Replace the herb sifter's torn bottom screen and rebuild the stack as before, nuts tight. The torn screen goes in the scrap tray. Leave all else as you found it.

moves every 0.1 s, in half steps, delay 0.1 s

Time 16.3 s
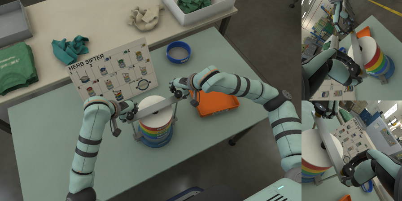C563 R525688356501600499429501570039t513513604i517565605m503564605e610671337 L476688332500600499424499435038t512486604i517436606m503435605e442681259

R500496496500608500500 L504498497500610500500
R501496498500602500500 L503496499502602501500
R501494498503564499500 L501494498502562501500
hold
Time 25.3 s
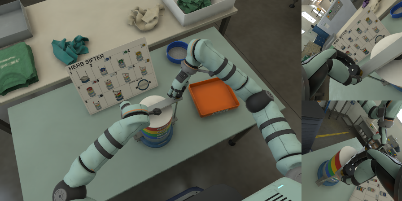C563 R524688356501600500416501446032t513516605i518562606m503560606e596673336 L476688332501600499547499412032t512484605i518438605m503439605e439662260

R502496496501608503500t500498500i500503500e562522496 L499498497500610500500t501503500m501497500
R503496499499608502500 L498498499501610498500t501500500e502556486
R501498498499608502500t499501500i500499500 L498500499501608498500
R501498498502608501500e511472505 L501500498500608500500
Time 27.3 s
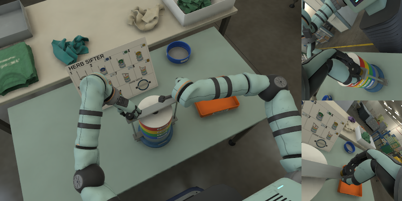C563 R524688355500600500501500600028t513519604i518559605m503560604e598654337 L475688332500600500400500509027t512480604i518440605m503441605e449668270

R504498497499416502500 L504496497500416500500t503473490i499519494m500509497
R503498499499400502500t502526491i500482495m501492498 L503496499500400500500t504474491
R504496500500392500500 L501496498500394500500e463534447
R502498501500390500500 L501496498500392500500t504473491
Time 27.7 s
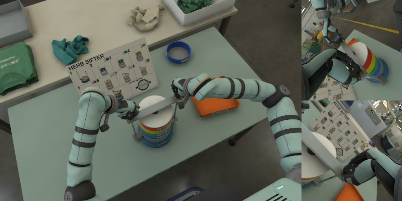C563 R524688355501600499435501576026t513520604i518559605m504559604e609670337 L476688332499600499419499441026t512480604i518441605m503442605e440677258

R502498501501390503500m500492498e510554489 L501496498501392498500
R502498501499390502500 L501496498503392499500e481486478
R502498501500390500500 L501496498502392501500
R502498501500392500500 L501496498500392500500
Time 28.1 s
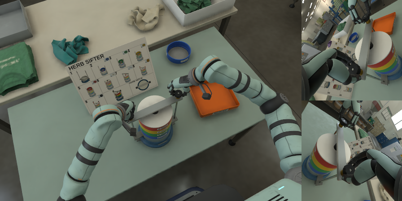C563 R524688355501600500401501513026t514520604i519559605m503558604e610677335 L476688332500600500479500402026t512480604i518441605m503442605e436675253

R500498500499392502500 L502496501500392500500
R500498500499390502500e421472503 L502496501500390500500
R501498498500390500500 L501496498500390500500
R501498498501398498500 L501496498500400500500
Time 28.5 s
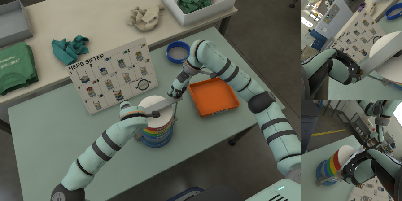C563 R524688355499600500431499428026t514520604i519559605m503559605e593671336 L476688332501600500566499425026t511480604i518441605m503442605e440658261

R498498499501438498500 L500496500499438502500
R498498499500478500500t499525491 L501496498499478502500
hold
hold
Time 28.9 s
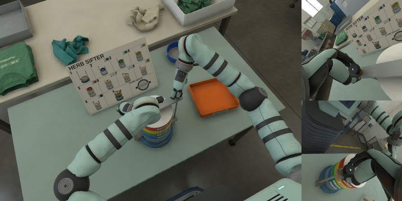C563 R524687356499600499454499411026t514520604i519559605m503559605e587666335 L476688332500600500584500446026t511480604i518441605m503442605e444650265

R501498498501502498500t499519494i499487496m500494498 Lt504479494i499514496m501506498
R499498497501508498500t499507499i499495499m500498500 L501496498500506500500t501493498i500505499m500502499e496516498
R499498497501530498500t500499500i500501500m500501500 L501496498500532500500t500501500i500499500m500499500e485542489
R501498498500558500500t500499500i500501500 L501496498500558500500t500501500i500499500m500499500
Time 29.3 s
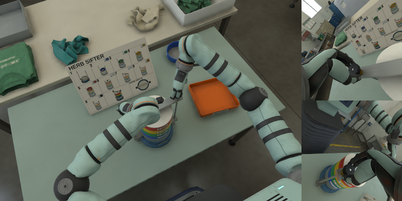C563 R524687355500600500445500417028t514519604i519560605m503559605e589667336 L476688332500600500578500437029t512481604i518440605m503441605e442654264

R501498498500584500500t501499500i500502500m500502500e559550501 L501496498500582500500t500502500i500498500m500498500
R501498498500600500500t501498500i500502500m500502500 L501498498500600500500t500502500i500498500m500498500
R502496496500608500500t501495500i500505500m500505500 L499498497500608500500t500506500i500495500m500495500
R502496496502610501500t499496500i499504500m500503500 L499498497500610500500i500497500e489566471
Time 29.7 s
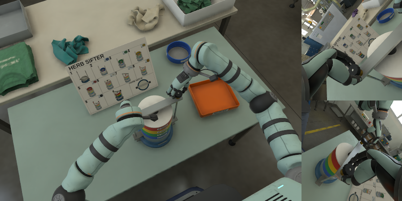C563 R524688356501600500403501474034t514516604i519563605m503562605e604676336 L476687332500600499517499402034t512484605i518437605m503438605e436669255

R502496496501608503500i499502500m500502500e547504498 L499498497501610498500t501503500m501497500
R502498496499608502500m500501500 L499500497501608498500t501500500
R499496497499608502500t499500500e509470504 L501498498500608500500
R499496497499608502500 L501498498500608500500
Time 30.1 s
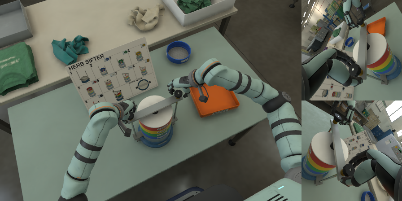C563 R524688355501600500416501555039t513513604i518565605m503564605e611673336 L476687332500600499439499421039t512487605i518435605m504435605e438677255

R501498498500608500500 L501498498501608498500t500499500e539490553
R501498498500608500500 L501498498501608498500
R501496498500608500500 L503498499502608501500
R501494498500602500500 L503496499501602503500
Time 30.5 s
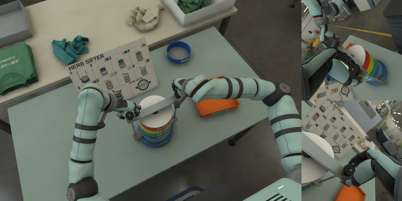C563 R524688355500600499473501596039t513513604i518565605m503565605e605663338 L476688332501600500402501482039t513486605i518435605m504435605e444674263

R502492496503562499500 L501494498501562503500
R502494496503522499500 L502494496501520503500
hold
R502496496
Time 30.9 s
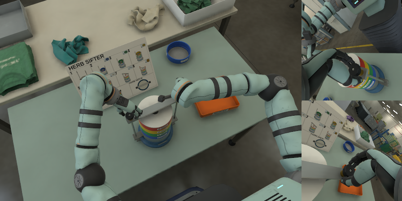C563 R524688356500600501512499599039t513513604i518565605m503565605e596650337 L476687332501600500402501520039t513486605i518435605m504435605e451666271

Rt500503500i500497500m500498500 Lt500497500i500503500m500502500
R501496498498498499500t500509500i500491500m500492500 Lt500491500i500508500m500508500
Rt500512500i500488500m500489500 Lt500488500i500512500m500512500
R502496496500498500500t500503500i500498500m501500500 L501496498500498500500t500497500i500502500m500501500
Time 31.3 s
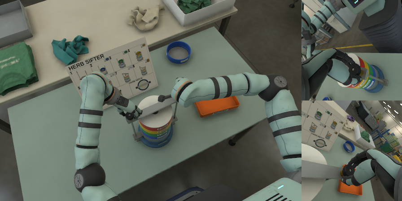C563 R524687356500600500511500599029t513518605i518559606m503559605e596650337 L476687332500600500402500520029t513482605i518440606m504441605e451666271

R502496496502494501500t501510497i499496498m500501499 L501496498500494500500t501488497i500507498m500500499
R501498498500470500500t501520494i499489496m500498498e515542505 L501498498500470500500t502478493i499513496m500503498
R501498498500442500500t502526491i499484495m500494498 L502498496499442502500t503474491i499517495m500507498
R503496499500418500500t502524492 L502498496499416502500m500506498e463548456
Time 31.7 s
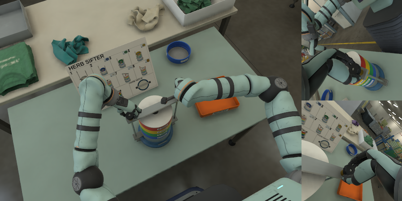C563 R524688355500600500495500600028t513519604i517559605m503560604e598653337 L475687332500600500400500503027t512480604i518440605m504440605e449668270

R503498499500400500500t502526491i500482495m501491498 L504498497500400500500t504474491i499520494m500509497
R503498499499392502500 L504496497503394499500
R503496499499390502500 L501496498503392499500t505473490i499519494
R502498501501390503500e511552490 L501498498501390498500e473502463
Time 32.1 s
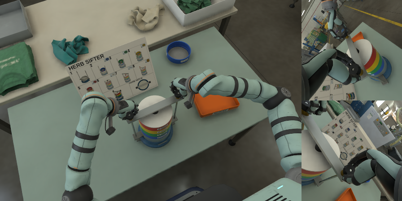C563 R524687355501600499427501569026t513520604i518559605m504559605e609669337 L476687332499600500425499433026t511480604i518441605m503442604e440676258

R502498501502390501500 L501498498500392500500
R502498501500392500500e466520497 L503496499500394500500
R502498501497392501500 L503498499500392500500
R500498500497390501500 L503498499500392500500e514448531
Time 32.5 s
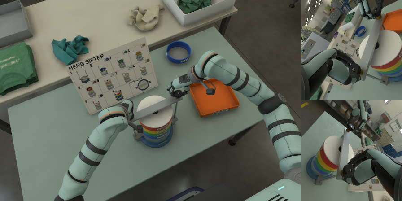C563 R524687355501600500400501493026t513520604i519559605m504559605e608677336 L476687332500600499499499400026t511480604i518441605m503442604e435672253

R500498500500390500500 L503496499500390500500
R501498498500390500500 L503498499499390502500
R501498498500398500500 L503498499499400502500
R500498500502438501500 L501496498499438502500
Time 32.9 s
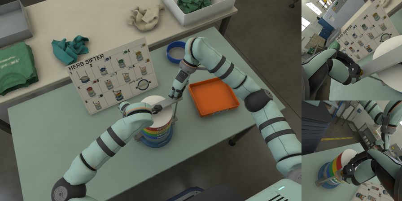C563 R524687355500600499446499416026t513520604i519559605m504559605e589667336 L476688332501600500579499438026t510480604i518441605m503442604e442653264

R498496499502478501500 L501496498499478502500t507473490m501507498
R499498497501496498500
Lt506480494i499514496m500505499
Rt501520494i498487496m500494498 Lt504484496i500511497m500504499
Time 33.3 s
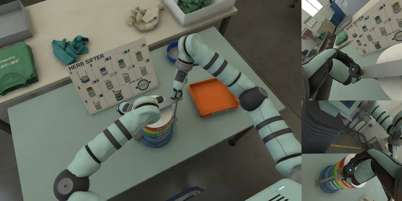C563 R524687355500600500454500411026t514520604i519559605m504559605e587665335 L476687332500600500584500446026t511480604i517441605m503441605e444650265

Rt500507499i499495499m500498500 Lt501494499i500504499m500501499
R501496498500506500500t500499500i500501500m500501500 L500496500500508500500t499500500i501500500m500499500
R501496498500532500500t500499500i501501500m500501500 L500496500500532500500t499501500i500499500m500499500
R499498497501560498500t500498500i500502500m500502500e540540503 L501498498499558502500t500501500i500498500m500498500e473566477
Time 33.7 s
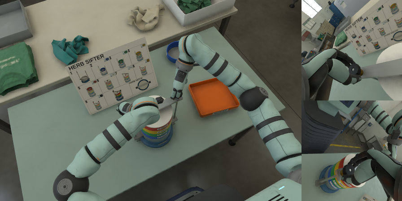C563 R524687355500600500449500414029t514518605i519560605m504560605e587666335 L476687332500600500581500441029t511482605i518439605m503441605e444650265

R501498498501584498500t500498500i500502500m500503500 L502498496499584502500t500501499i499497500m500497500
R502498496500600500500t500495500i500504500m500505500 L500498496498602499500t500505499i500495500m500494500
R502496496499606502500i499504500m500503500 L499496497500608500500i500497500
R502496496499608502500t500497500i499502500e559520497 L499498497503608499500t501503500m500498500
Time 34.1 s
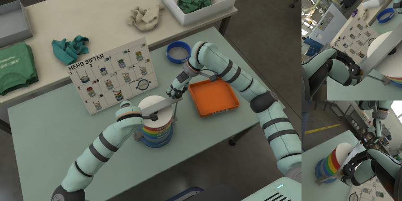C563 R524687356501600500403501474037t513514605i519564606m504564605e604676336 L476687332500600499518499402038t511486604i518435605m503435605e436669255

R502496496499610502500 L499498497501610498500e500556485
R501498498501608503500t499500500 L499498497500610500500t501499501
R501498498502608501500e509470504 L500498500501608498500
R501498498500608500500 L500500500501608498500
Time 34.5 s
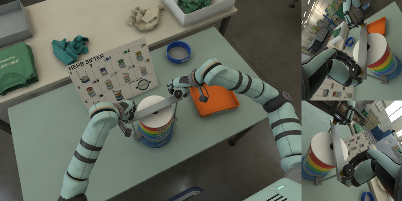C563 R524687355501600500411500545039t513513604i518565606m504565605e611674336 L476687332500600499447499415039t512487604i518435605m503435605e436676253

R501496498499608502500t500501500 L501498498500610500500e541490554
R501496498499608502500 L501498498500608500500
R499496497500608500500 L504498497500608500500
R499494497501602498500 L504496497501600503500
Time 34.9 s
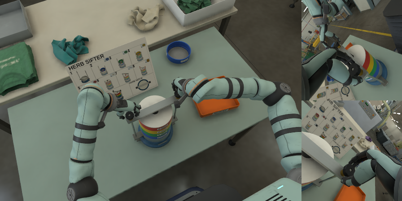C563 R524688355500600499473501596038t513514605i518565606m504565605e606662338 L476688332501600500402501482038t512486605i518435605m503435605e444674263

R502494496501562498500 L501494498501562503500
R504494497500522500500
R502496496500504500500 L502496496501504503500
hold
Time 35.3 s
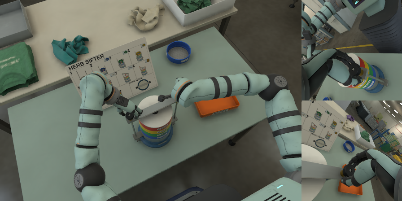C563 R524687356500600500512500599038t513514605i518565606m504565605e596649337 L476687332501600500402501521038t512486605i518435605m503435605e451666271

hold
R501496498500498500500t500503500i500497500m500497500 L501498498499498502500t500497500i500503500m500502501
Rt500508500i500491500m500492500 Lt500491500i500509500m500508501
Rt500507500i500492500m500493500 L502496496500498500500t500488500i500512500m500512500
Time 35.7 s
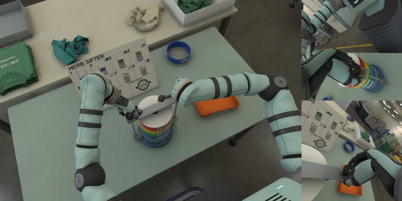C563 R524687356500600500511500599036t513515605i518564606m504563605e596650337 L476687332500600500402500520036t512485605i518436605m503436605e451666271

R502496496500494500500t500507499i500496499m500499499 L502496496500494500500t501493499i500504499m501502499
R502498496500470500500t501516496i499493497m500498498e520538505 L502496496500470500500t502485496i499509497m501502498
R502498496500442500500t502525492i499486495m500495497 L502498496500442500500t503475491i499515495m501504497
R501496498500416500500t502525492m500493498 L502498496500416500500t504474490i499516495m500507497
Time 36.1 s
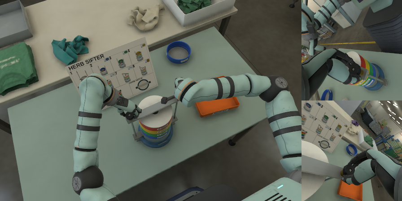C563 R524687355500600500488500599027t513520604i517559605m504560604e601656338 L476687332500600500400500497027t511480605i518440605m504441605e447670267

R503496499500400500500t502526491i500483495m500491498e553588496 L502496496500398500500t504473490i499518494m500509497e458546447
R504496500500392500500 L504496497503392499500t505473491m500509498
R503498499499390502500 L503496499503392499500
R502498501501392503500 L501496498501392498500i500518495m500507498
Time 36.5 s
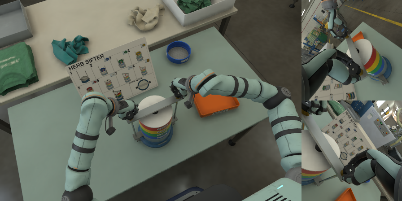C563 R524687355501600499427501568026t513520604i518559605m503559605e609669337 L476687332499600500426499433026t511480604i517441605m503442605e440676258

R502498501501392503500e487538494 L501496498501392498500e481484478
R502498501500390500500 L503496499500392500500
R500498500500390500500 L503496499500392500500
R500498500499392502500 L503496499502392501500e512446530
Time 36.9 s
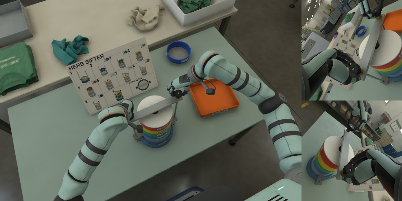C563 R524687355501600500400501492026t514520604i519559605m503559605e608677336 L476687332500600499499499400026t510480604i519441605m503442605e435672253

R500498500497390501500 L503496499500390500500t507473490
R500498500498390499500 L503496499500390500500
R501496498500398500500 L503496499499400502500
R499496497502438501500 L502496501499438502500
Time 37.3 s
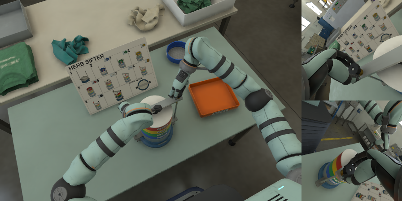C563 R525687355500600499446499416026t514520604i519559605m503559605e589667336 L476687332501600500579499438026t511480604i519441605m503442605e442652263

R498498499503480499500t500525491 L502496501499478502500
R499496497501496498500
hold
Lt508473490
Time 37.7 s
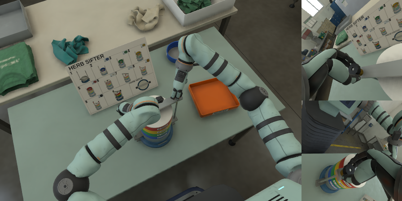C563 R524687355500600500454500411026t514520604i519559605m503559605e587665335 L476687332500600501584500446026t510480604i519441605m503442605e444650265

Rt499519494i499487497m501494498 Lt507479494i498514496m501505499
Rt500507498i499496499m500498499 Lt502493499i499505499m500502500
R499496497500506500500t500499500i500501500m500501500 L500496500499508502500t500501500i500499500m500499500
R501498498500532500500t500499500i500501500 L502496501499532502500i501499500m500499500
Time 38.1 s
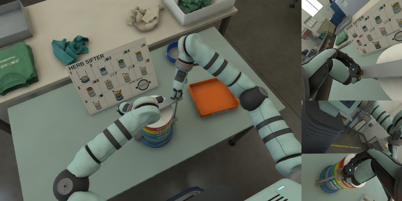C563 R524687355500600500452500412028t514519604i519560605m503559605e587665336 L476687332500600501583500444028t511482605i518440605m503442605e444650265

R501498498501560498500t500499500i500502500m500502500e540540503 L503496499498560499500t500501500i501498500m500498500e473566477
R501496498500584500500t500498500i500502500m500503500 L502498496498584499500t500501500i500498500m500498500
R502496496500600500500t500494500i500504500m500505500 L500498496500600500500t500506500i500494500m500494500
R502496496500606500500t500495500i499505500m500503500 L500496496500608500500t501505500i499496500m501494500
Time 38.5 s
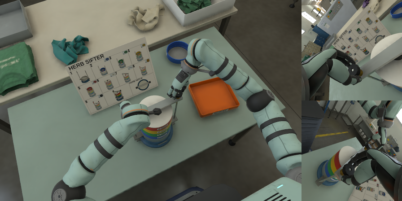C563 R524687356501600501411501455034t514516604i519563605m503563605e600674336 L476687332500600499538499407034t511484605i519437605m503438605e437665257

R502496496499608502500t499497500i499503500e557520496 L499498497500610500500t501503500i499498500m501497500e489566471
R502498496499610502500t499500500i499500500 L498498499500610500500t502500500
R501498498499608502500 L498500499501608498500
R501498498501606503500e509470504 L499498497501608498500e521524521
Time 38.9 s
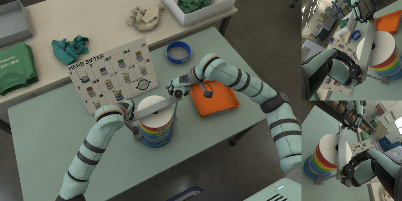C563 R524687355501600500404501526039t513513604i518566605m503564605e610676336 L476687332500600499466499406039t512487605i518435605m503435605e436674253

R500498496500608500500 L501498498500610500500
R499496497500610500500 L503498499500610500500
R501496498502610501500 L501496498500608500500
R502496496502608501500 L501496498500608500500
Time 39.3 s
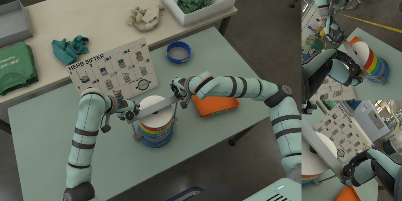C563 R524688356501600499454501589038t513514604i518565605m503564605e608665337 L476687332500600499407500462039t513486605i518435605m504435605e441675260

R502494496500600500500 L504496497502602501500
R501494498500562500500 L503496499502562501500
R501494498500522500500 L501496498501520503500
hold
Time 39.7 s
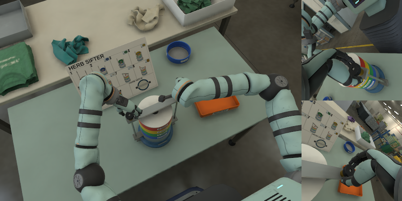C563 R524687356500600500512500599038t513514604i518565605m503564605e596649337 L476687333501600500402501521039t513486605i518435605m504435605e451666271

hold
Rt500503500i500498500m500498500e497514501 Lt500497500i500503500m500503500
R501498498500498500500t500508500i500492500m500492500 L502496496500498500500t500491500i500509500m500508500
Rt500512500i500488500m500489500 Lt500493500i500507500m500507500
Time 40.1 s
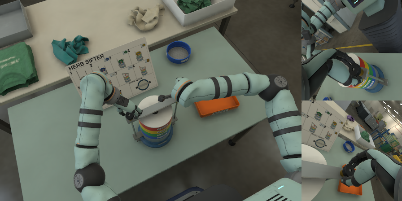C563 R524687356500600500511500599036t513515604i518564605m503563605e596650337 L476687332500600500402500520036t513485605i518437605m504437605e451665271

R502496496500494500500t500503500i500499500m500499500 L501498498500494500500t500492498i500505499m500502499
R502496496500470500500t501511498i500496499m500500499 L501498498499470502500t502483495i499510497m500503498
R502498496500442500500t501521493i499490496m500497497 L502498496499442502500t503474491i499516495m500506497e473540472
R503498499500416500500t501525491i499485495m500493497 L502496496500416500500i499517495m500507498
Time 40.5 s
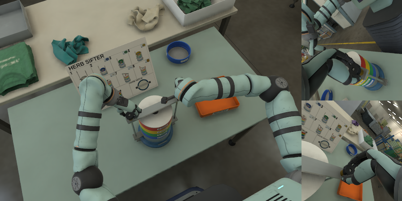C563 R524687355500600500488500599028t514519605i518560605m503560605e601656338 L476687332499600500400499496027t512480604i518440605m503441604e447670268

R503498499500400500500 L502496496500400500500t504474491i499518495m500508498
R503496499500394500500t501526491i500483495m501490498 L502496496502392501500
R504496500499392502500 L503496499503390499500e466518451
R504496502501390503500 L501496498501392498500
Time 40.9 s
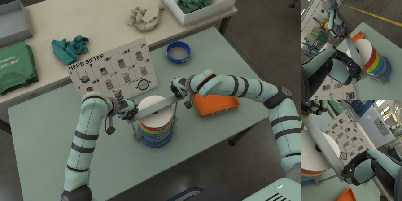C563 R524687355501600499427501569026t514520604i518559605m503559605e609668337 L475687332499600499426499433026t512480604i517440605m503442605e439675258

R502496501501390503500e488540492 L501496498501392498500e481484478
R502496501499392502500 L503498499502392501500
R502498501498392499500 L503498499500392500500
R500498500500390500500 L503498499500392500500
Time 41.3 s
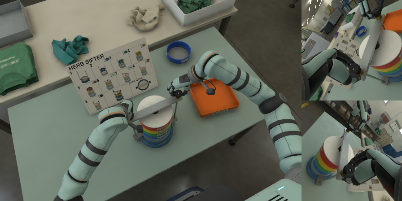C563 R524687355500600500400500493026t514520604i518559605m504559605e609677336 L476687332500600500499500400026t512480604i517440605m503442605e435672253

R500496500500390500500 L503498499499392502500
R500498500498390499500 L503498499499392502500
R500496500498398499500 L502496501499398502500
R500496500500438500500 L500496500499438502500e535450534
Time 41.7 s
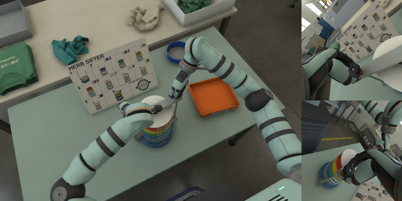C563 R524687355500600499445499416026t514520604i518559605m504559605e589667336 L476687332501600500579499438026t511480604i517441605m503442605e442652263

L501496498499478502500
R499496497503496499500
Lt505477493i500516495m501506498
Lt505482495i500513496m501504499
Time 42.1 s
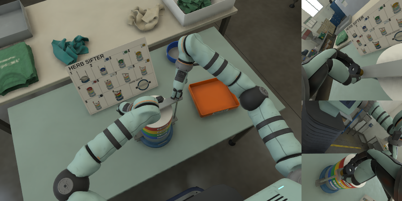C563 R524687355500600500454500411026t514520604i518559605m504559605e587665336 L476687332500600500584500446026t511480604i517441605m503442605e444649265

Rt499520494i499487496m500493497 Lt503486497i500510498m501503499
R501496498498502499500t500507498i500496499m500498499 Lt501495499i499503499m500501499
R501496498498508499500t500499500i500501500m500501500 L500496500500506500500t499500500i499500500m499500500
R499496497500530500500t500499500i500501500m500501500 L500496500500532500500t499501500i499499500m499499500
R499496497500558500500t500498500i500502500m500502500e539540502 L501498498500560500500t500501500i500498500m500498500
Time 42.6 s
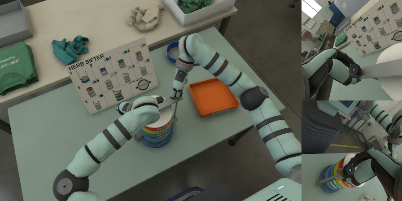C563 R524687356500600500449500414029t514518604i519561605m504560605e588665336 L476687332500600500581500441029t511482604i517440605m503441605e444650265

R501498498500584500500t500498500i500502500m500503500 L502498496500584500500t500501499i500497500m500497500
R502498496500602500500t500495500i500505500m500504500 L502498496500600500500t500505499i500495500m500495500
R502496496500608500500i499504500 L500498496500606500500i500497500m500495500e477580459
R502496496500608500500t499497500e557516496 L499498497501608498500t501503500m501497500
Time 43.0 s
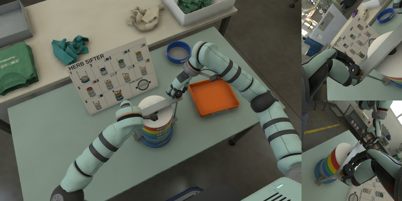C563 R524687356501600500406501465036t514515604i519564605m504563605e601674336 L476687332500600499528499404036t511485604i517436605m502437605e437664257

R502498496499608502500t499500500i499499500 L498498499501610498500t501500501i501500500
R501498498499606502500i500499500 L498500499501610498500
R501498498500606500500e508470506 L501498498500608500500e522524524
R501498498500608500500 L501498498500608500500
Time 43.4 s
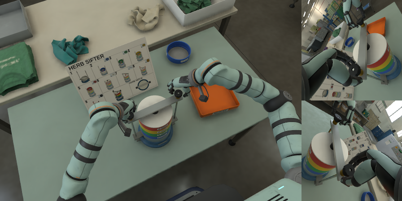C563 R524687355501600500416501554038t513514604i518565605m504564605e611672336 L476687332500600499439499421039t512486605i518435605m503435605e437676255

R501496498502608501500 L501498498500608500500
R499494497502610501500 L501496498501608498500
R500496496500610500500 L503496499500608500500
R502496496500600500500 L503496499502602501500
